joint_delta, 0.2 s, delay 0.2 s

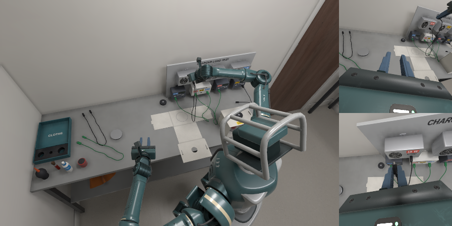R joints 125 57 -113 100 -108 77 67, 569 -354 313, 58 -27 -77, -40 -92 2, 12. L joints 120 71 -123 129 -118 16 35, 477 148 273, 64 -67 -38, -72 -70 1, 27. Torso joints 375. Base. Camera 75 454 1139, 39 -48 -79, -75 -66 3

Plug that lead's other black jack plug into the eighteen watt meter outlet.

R500500500500500500500488 B472450481
